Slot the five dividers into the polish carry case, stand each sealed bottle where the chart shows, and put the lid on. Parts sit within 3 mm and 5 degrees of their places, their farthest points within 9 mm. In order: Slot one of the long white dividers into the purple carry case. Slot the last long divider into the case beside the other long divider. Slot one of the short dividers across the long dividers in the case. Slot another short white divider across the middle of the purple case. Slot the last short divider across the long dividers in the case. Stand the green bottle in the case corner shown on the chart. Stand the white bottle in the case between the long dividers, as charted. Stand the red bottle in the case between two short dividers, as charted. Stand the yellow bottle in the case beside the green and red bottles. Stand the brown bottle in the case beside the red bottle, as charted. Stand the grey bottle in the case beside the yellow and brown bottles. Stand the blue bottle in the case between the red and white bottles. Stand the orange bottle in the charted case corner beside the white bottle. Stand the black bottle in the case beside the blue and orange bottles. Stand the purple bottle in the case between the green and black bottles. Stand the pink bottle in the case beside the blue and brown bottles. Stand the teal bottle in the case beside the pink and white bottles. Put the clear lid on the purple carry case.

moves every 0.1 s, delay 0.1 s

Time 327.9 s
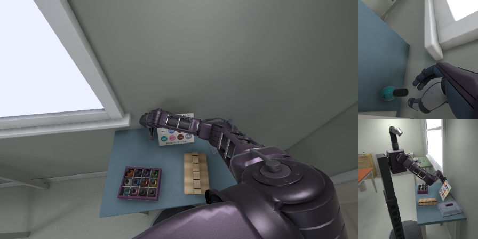C553 R458654355513594532408500538023t512521604i520557605m505557605r491534555l482533550e536603311

hold
R499500498
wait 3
R500503497
R500508496
R500513496
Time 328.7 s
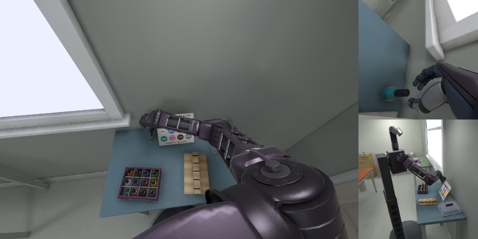C553 R457654355513594532408500538023t512521604i520557605m505557605r491534555l482533550e536604311

R500514498t501502500i500498500m500497500
R500513499t501504499i500499500m500498499
R500510499t500502500i500498500m500498500
Rt500503500i499500500m500499500
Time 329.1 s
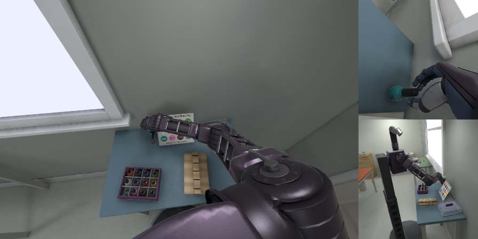C553 R458660354513594532408500538019t513524604i520556605m505555605r491534555l482533550e535605309

Rt500500501i500499501
Rt500502499i500499500m500498499
R499500499t500503500i500497500m500496500
Rt500501500i500499500m500499500
Rt500504499i500498499m500499499r500500499l501500499
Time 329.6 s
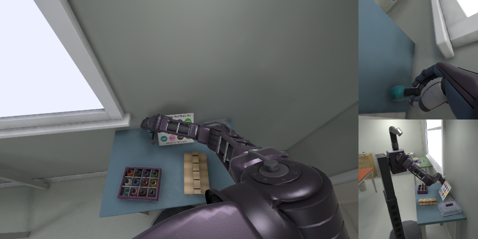C553 R458661354513594532408500538015t513526604i520554605m505553605r491534555l482533550e534606309

Rt500499500i501500500m500499500r500500501l501500500
Rt500504499i500498499m500497499r500500499
Rt501508498i499496499m500495499r500500498l500500498
Rt501507498i499497499m500497499
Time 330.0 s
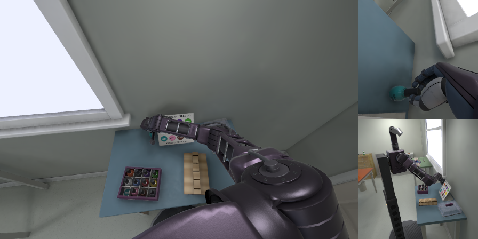C553 R458661354513594532408500538013t513527604i520553605m505552605r491534555l482533550e534606309

Rt500504499i500499500r500500498
R500495499t500505499i500498500m499497499r500500498l501500498e502496504
R500489499r500500498
R499480497500498500500m500496499r500500498l501501498
